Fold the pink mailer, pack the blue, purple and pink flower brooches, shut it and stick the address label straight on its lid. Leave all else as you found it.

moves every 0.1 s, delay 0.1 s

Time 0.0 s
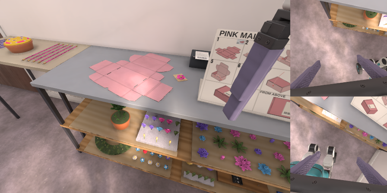C541 R553544290500600500600500505128e612483243 L369565322500600500600500505128e379500248

hold
R500498500 L500498500
R500491500e500492500 L500492500e500492500
R500483500e500483500 L500483500e500483500
R500478500e500478500 L500477500e501478500
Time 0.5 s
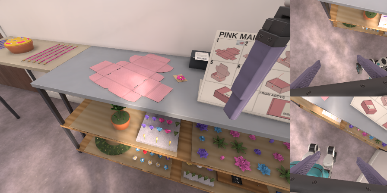C541 R553543290500600500600500505128e612484243 L369564322500600500600500505128e379501248

R500475500e499478500 L500475500e501478501
R500476500e499479500 L500476500e501479500
R500480500e500480500 L500480500e500480500
R500482500e500480500 L500481500e500480500
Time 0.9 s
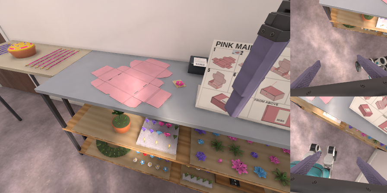C541 R553542290500600500600500505128e612483243 L369563322500600500600500505128e379500248

R500481500e500480500 L500481500e500480500
R500480500e500480500 L500481500e500480500
R500483500e501480500 L500483500e499481500
R500489500e501484501 L500489500e498485500
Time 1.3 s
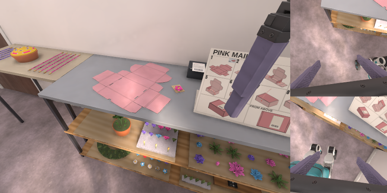C541 R553543290500600500600500505128e612483243 L369564322500600500600500505128e379500248

hold
hold
R500500500
hold
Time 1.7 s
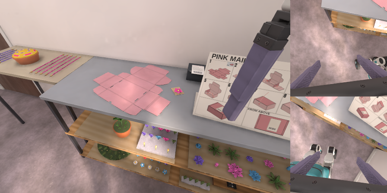C541 R553544290500600500600500505128e612483243 L369565322500600500600500505128e379500248

hold
hold
L499500499
L497499497500499500500
L495499494500497500500
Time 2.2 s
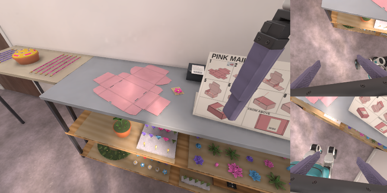C541 R553544290500600500600500505128e612483243 L369565321500600500600500505128e378500247

L494500491500496500500
L492500488500495500500e496499489
L490500486500494499500e496499487
L490501484500494499500e495501485
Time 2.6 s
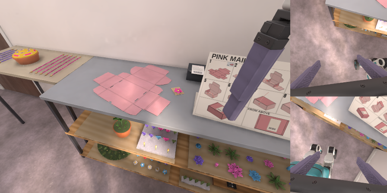C541 R553544290500600500600500505128e612483244 L365565316501600500599499514128e376501242

L489503482500493499500e493504483
L490504481500492498500e493505481
L491506479500491497500e492507480
L493509478500491497500e492509479
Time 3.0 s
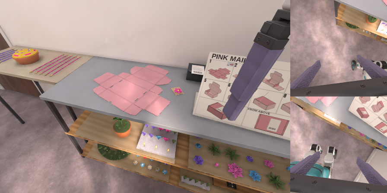C541 R553544290500600500600500505128e612483243 L361567308504600501597496525128e373503234

L495511478499492497500e492510480
L498514478499492496500e492512480
L502516480499492495500
L506519482499492494500
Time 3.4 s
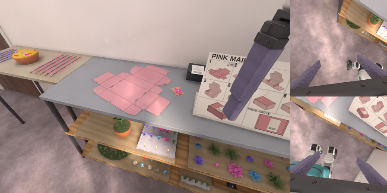C541 R553544290500600500600500505128e612483244 L361574298511599502592489538128e369509224

L510521484498493493500
L515522486498494493500e492523487
L521522490499496493500e492526489
L526522494499497493500e493528493
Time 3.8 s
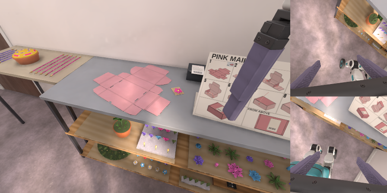C541 R553544290500600500600500505128e612483244 L367582293520598501587482545128e366519218

L530521497498498493500e494528498
L534520499498500493500e495527501
L538517502498502493500e496526505
L540514505499503494500e496525509
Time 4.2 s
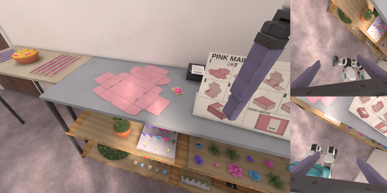C541 R553544290500600500600500505128e612483244 L382591293530595499585474546128e364531218

L542511506499504495500e497523512
L544508506499505497500
L544506506499506498500
Re500500500 L543502506500507499500e501514521
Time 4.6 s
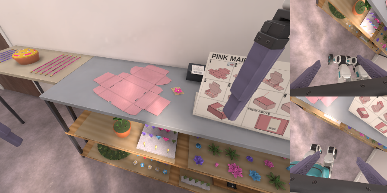C541 R553544290500600500600500505128e612483243 L401595295534594495587470540128e363541225

L541499505501507500500e502507522
L543496505501508501500e502504526
L538496503501508503500e504503527
L532496501502508504500e504499524
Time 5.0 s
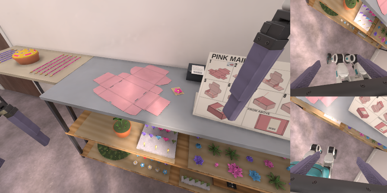C541 R553544290500600500600500505128e612483243 L418594297531595492591473530128e364543236

L529495500502508504500e504495522
L525494499502507505500e505493522
L521494498502507506500e505491521
L518495497503506507500e505490519
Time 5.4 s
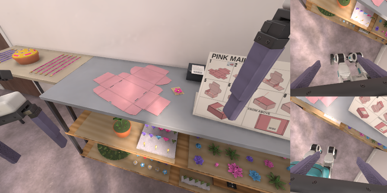C541 R553544290500600500600500505128e612483243 L429592297522597492596480518128e367540246

Re501500500 L515495497503505507500e506488516
L512495497503505506500e506488514
L509495497502504506500e506488513
L506496497502503506500e506486511
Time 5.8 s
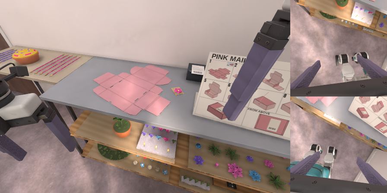C541 R553544290500600500600500505128e612483244 L435590295511599495599490511128e369535253

L504497498503503506500e504489508
L503497498503503505500e504489506
L502498498502502504500
L501498499501501504500
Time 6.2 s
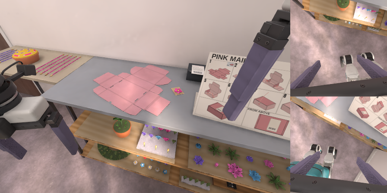C541 R553544290500600500600500505128e612483244 L436588294502600499600498507128e371530256

L501498499501501503500e503493504
hold
L500500499500501501500
hold
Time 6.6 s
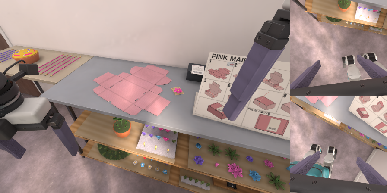C541 R553544290500600500600500505128e612483244 L436588294499600500600501505128e372529257

L500500500500500500500
hold
hold
hold
R499500500500501501500
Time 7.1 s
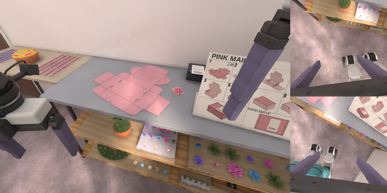C541 R553544290500600500600500504128e612483244 L436588294499600500600501505128e372529257

R497501499500504503500
R495501499499507506500e503501494
R492501499499510509500e504502491
R489500500498513511500e506503489
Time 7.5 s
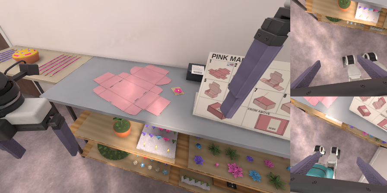C541 R551544289491600500599509494128e614484241 L436588294499600500600501505128e372529257

R487499500497516514500e508505488
R484497502497520517500e510508486
R481494503496523520500e512510484
R480490506494525523500e512511483
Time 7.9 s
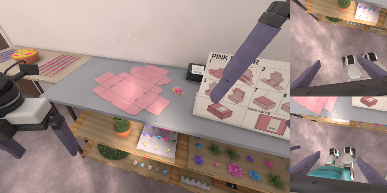C541 R543542290462593501585535460128e618487235 L436588294499600500600501505128e372529257

R480485509492527525500e513512482
R480480513490529528500e513515482
R482474518488531531500e514518482
R487469523485532533500e514520483
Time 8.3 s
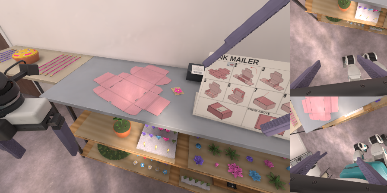C541 R535534296432573511544552427128e624494227 L436588294499600500600501505128e372529257

R492465527483532535500e514522485
R499462531480531538500e514524486
R508462534477530540500
R517465537474529541500
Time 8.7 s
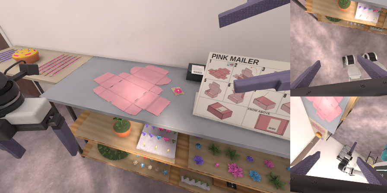C541 R535518309412533533477531408128e630504221 L436588294499600500600501505128e372529257

R525471540471527542500
R532479541469525543500
R536490541467523544500e510529498
R537503540466521543500e510532502
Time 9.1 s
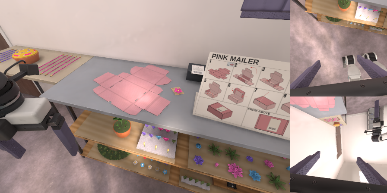C541 R548509327420498560445460426128e635516219 L436588294499600500600501505128e372529257

R535516538465518542500
R532528535464516541500
R526539530464514538500
R518548525464513535500
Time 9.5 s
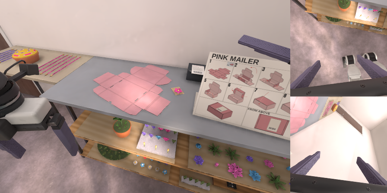C541 R562520342441494581477406476128e638527222 L436588294499600500600501505128e372529257

R510554519464512532500
R503558512465510529500
R498559505467510526500
R494558499468509522500
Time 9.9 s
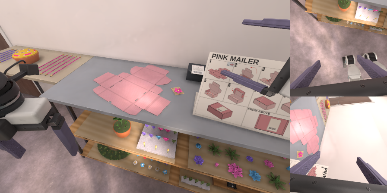C541 R564545348453516587523407529128e639535228 L436588294499600500600501505128e372529257

R491555493470507518500e501510513
R489551489473507515500
R488545487476506512500
R489539486478505509500
